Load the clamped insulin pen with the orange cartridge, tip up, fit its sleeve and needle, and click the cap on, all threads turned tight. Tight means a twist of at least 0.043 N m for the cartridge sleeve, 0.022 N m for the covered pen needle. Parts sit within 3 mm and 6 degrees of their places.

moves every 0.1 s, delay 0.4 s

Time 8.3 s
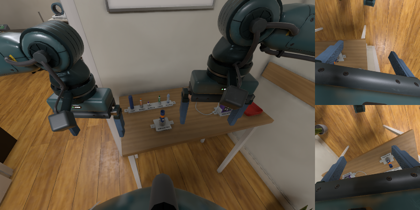C543 R532565305500600501400500503110e605522293 L462573301499600499400499503110e389529291

hold
B502498499
B508493496
B516485493
B524478490
B530473487
B535469485
B537466484
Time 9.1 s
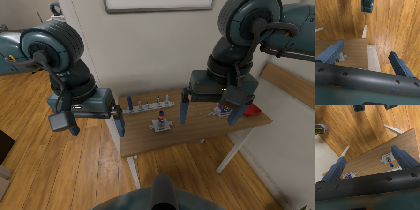C542 R532565305500600501400500503110e604522292 L463573301500600500400500503110e389529290

B537466484
B536467484
B533470485
B527475488
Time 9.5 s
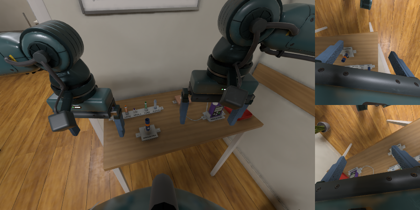C542 R532565305500600501400500503110e603522291 L463573301500600500400500503110e387529289

B520482491
B513488494
hold
hold
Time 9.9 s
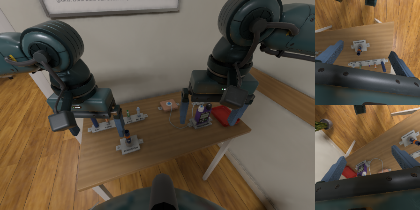C543 R532565305500600501400500503110e603522291 L462573301499600499400499503110e387529289

hold
hold
hold
hold
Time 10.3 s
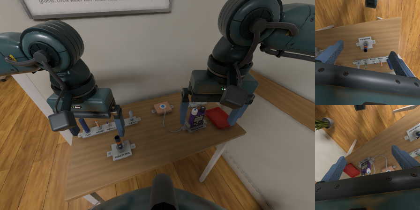C543 R532565305500600500400500503110e604522292 L462573301499600499400499503110e389529291

hold
L496502505500495500460
L492505512500488500460
L485510521500477500460
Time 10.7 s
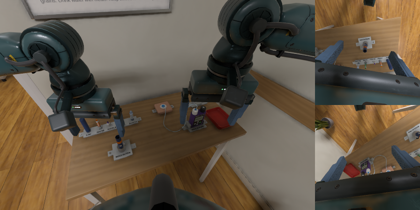C543 R532565305500600501400500503110e605522292 L462573301499600499400499503110e389529291

L479514530500467500460
L475516537500461500460
L473517540501458500460
L473518541501457500460e493506493
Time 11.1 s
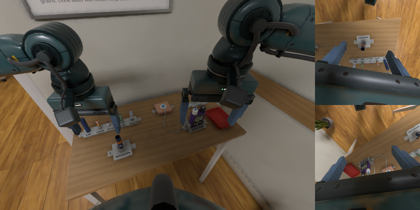C543 R532565305500600501400500503110e605522293 L460574305499600499400499491090e388530290

L472518541501456500500e495504495
L472518541501456500500
L472518541501456500500
L473518541501456500500
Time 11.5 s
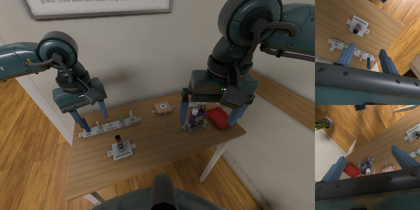C543 R532565305500600501400500503110e605522292 L450581320500600499422499437054e384534286

L474519540501457500500
L476526535501459500500
L480533529501464500500
L487539520501479501500
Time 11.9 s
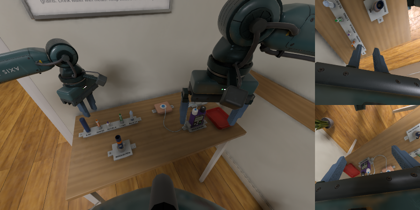C543 R532565305500600501400500503110e605522293 L437590340500600499485499401028e384537287

L493539511501493501500e505511505
L498531505
L500519502
L501509500
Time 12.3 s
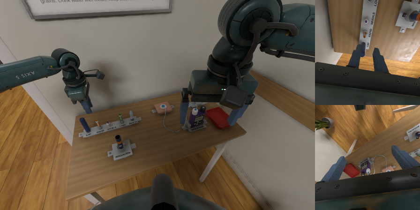C543 R532565305500600501400500503110e605522292 L428604352499600499534500406028e387542290

hold
L501500500
hold
L501501500500500500497
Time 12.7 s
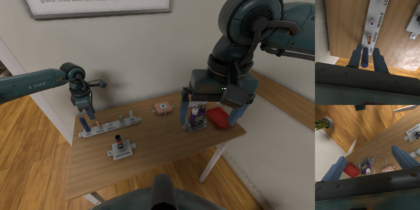C543 R532564305500600501400500503110e605522292 L428613354499600500534500406028e388545291

L502507500499500499497
L504515500499500499496
L504524500
L503528499
L501525499
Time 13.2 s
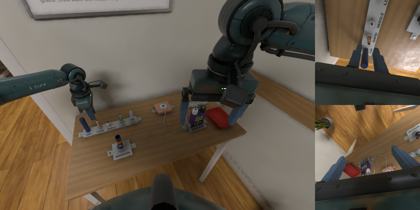C543 R532564305500600501400500503110e605522292 L428613354499600500534500406025e388545291

L500517500500500500500
L500508500
L500502500
hold
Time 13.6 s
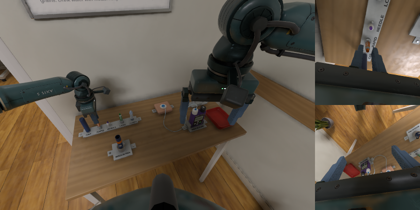C543 R532565305500600501400500503110e605522292 L429622353500600499534499406021e390549292

L500500500500500500496
hold
L500500500500500500496
hold
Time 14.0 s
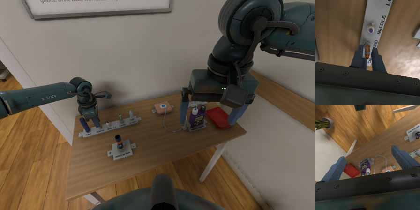C543 R532565305500600501400500503110e605522292 L429627353500600499534499406021e391551293

L500500500500500500497
hold
L500500500500500500497
hold
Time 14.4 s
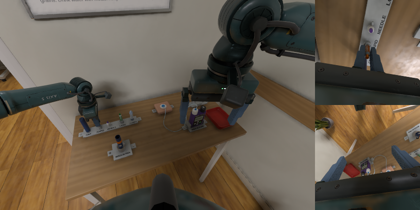C543 R532565305500600501400500503110e605522292 L429627353500600499534499406013e391551293

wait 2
L500494500
L500487500
L501478500
L501470500
L504462497
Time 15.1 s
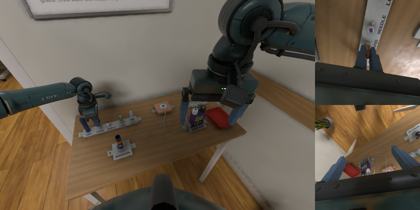C543 R532564305500600501400500503110e605522292 L429627353500600499534499406010e391551293

L509457493
L518459486
L526466479e498485499
L533479473e499489500
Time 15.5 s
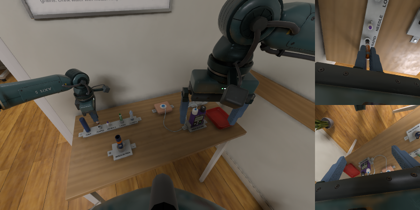C543 R532565305500600501400500503110e605522292 L430614353500600499534499406010e389546292

L537490470e503495503
L538498468e505499505
L538502468e507500507
L536503470e510499509
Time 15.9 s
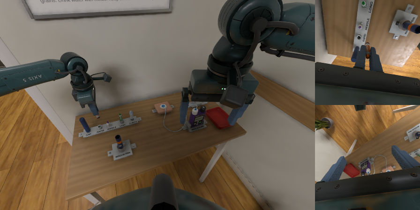C543 R532565305500600501400500503110e605522292 L438600346500600500534500406010e388541291

L532503473
L524502480
L515502488
L506501495
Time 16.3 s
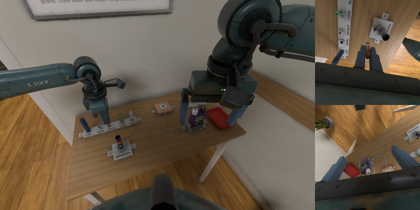C542 R532565305500600501400500503110e605522293 L454599333499600500534500406010e390540293

hold
L500500500
hold
hold
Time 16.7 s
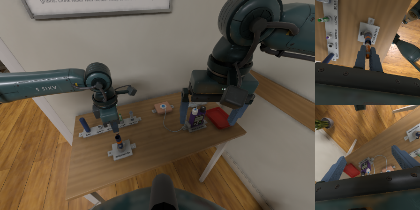C543 R532565305500600501400500503110e605522293 L463600325499600500534500406010e394540296

L498504499500500499500
L497508499
L497510499
L499509500
L499509500
L499509500
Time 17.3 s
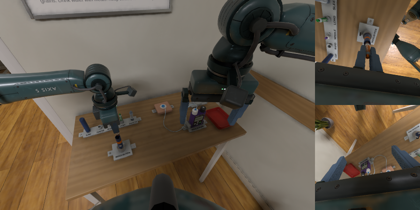C543 R532565305500600501400500503110e605522292 L462601325500600499534499406010e393540296

L500509500
L500507500
L500504500
hold
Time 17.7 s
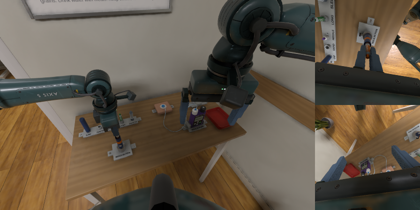C543 R532565305500600501400500503110e605522293 L462605325500600499534499406010e393542296

hold
L500501500499500500513
hold
hold
hold
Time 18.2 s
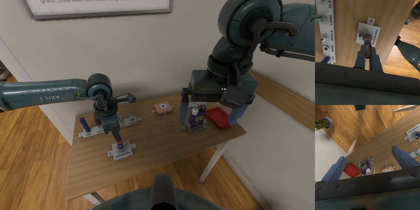C542 R532565305500600501400500503110e605522293 L462607325500600499534499406010e393544296

hold
hold
hold
hold
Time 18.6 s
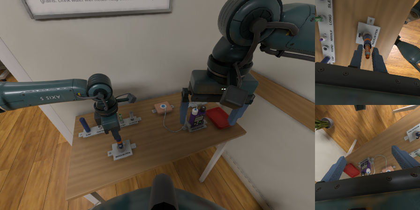C543 R532565305500600501400500503110e605522292 L462608325500600498534498406023e393544296

hold
L500492500500498500509
L501483501500496500500
L502472508500492500500
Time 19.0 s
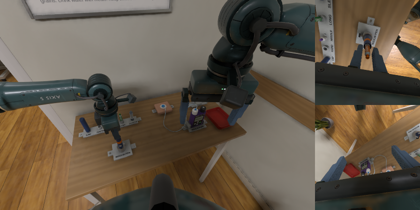C543 R532565305500600501400500503110e605522292 L462608325500600498534498406023e393544296

L503467518500488500500
L504478535501485500500
L506495548500484500500
L507504555500484501500
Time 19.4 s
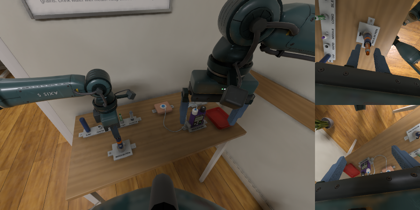C542 R532565305500600501400500503110e605522293 L462603325500600498538499408032e393542296

L507507556501484501500e534500521
L507510555501483501500
L506515552501484500500
L504528540501489500500
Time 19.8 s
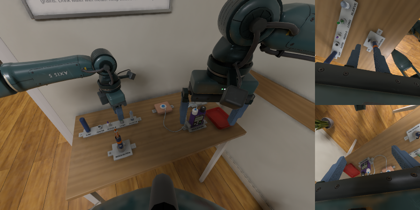C543 R532565305500600501400500503110e605522292 L465596344500600498560498420032e402539303

L502538526502494501500
L501534512
L500523504501500500500
L500511500
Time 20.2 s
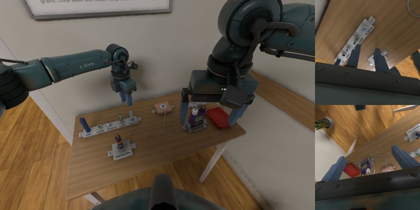C543 R532565305500600501400500503110e605522292 L467601363500600498575498434032e414541309

hold
L500501500
hold
L500501500
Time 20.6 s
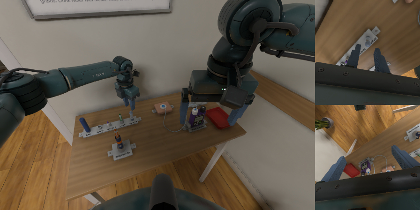C543 R532565305500600501400500503110e605522293 L468613368500600499577499437032e421547311

L500504499
L500510499500500500495
L500519499
L500525499499500499496
L500525499
L500520499
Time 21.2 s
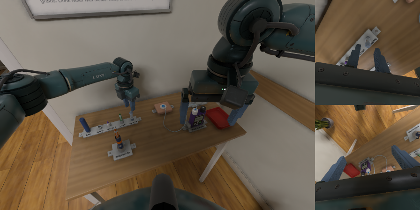C542 R532565305500600501400500503110e605522293 L468615368500600499577499436032e421549311

L500515499
L500510500
L500506500
hold
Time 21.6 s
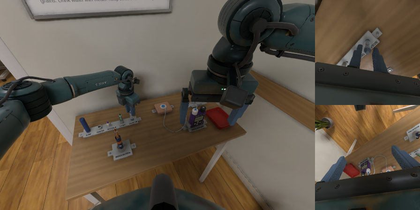C543 R532565305500600501400500503110e605522292 L468625367501600498577498437025e422554310

hold
L500499500501500500495
hold
L500500500500500500495
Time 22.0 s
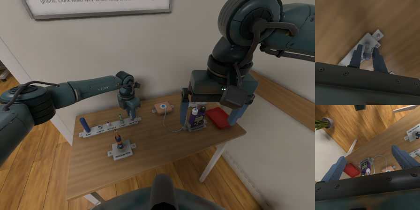C543 R532565305500600501400500503110e605522292 L468629367501600498577498437025e423555310

hold
L500500500500500500495
hold
hold
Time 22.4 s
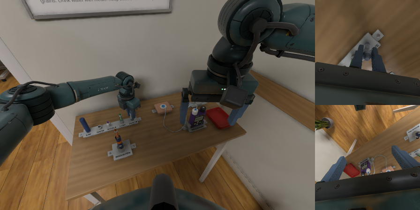C543 R532565305500600501400500503110e605522293 L468629367501600499577498437020e423555310

hold
L500494500
L500486500500499500500
L500477501500495500500
L500470500500489500500
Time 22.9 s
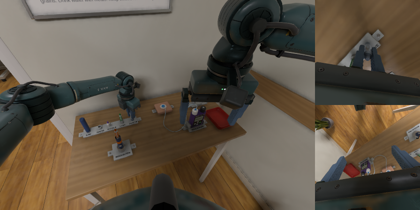C543 R532565305500600501400500503110e605522293 L468629367501600499577498437016e423555310

L500460499500478500500
L500452496499468499500
L499450490499460499500
L498453483500456499500
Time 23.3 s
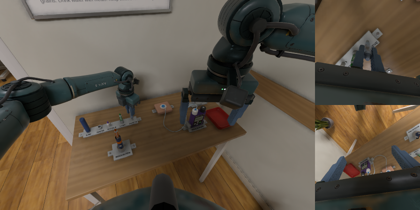C543 R532565305500600501400500503110e605522292 L468620367501600499582499443016e421551310

L497462477500454499500
L496472472499452499500e480483491
L496482467499450500500
L495487463499449500500
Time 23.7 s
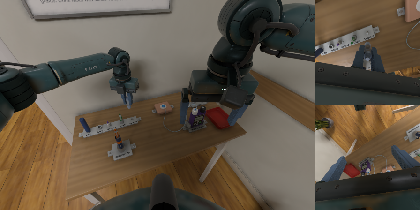C543 R532565305500600501400500503110e605522292 L468601364501600499599498486016e417543310

L494493458499449500500
L494498454498449500500
L495502453498452500500
L495503455498456499500
